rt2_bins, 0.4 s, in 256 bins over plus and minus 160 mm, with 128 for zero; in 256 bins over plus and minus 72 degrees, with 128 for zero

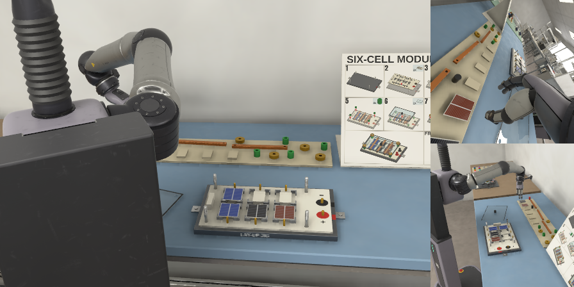R 521 -207 104, -3 0 -100, -76 -65 2, 50, tips 12 8 105, 20 70 106, 5 71 105, -8 34 55. Base. Camera -771 22 694, 84 -30 -45, -36 -93 -5

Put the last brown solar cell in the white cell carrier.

0 142 123 94 128 128 144 98 128 128 128 128 128 128 128 128 128 128 128 128 128 128 128
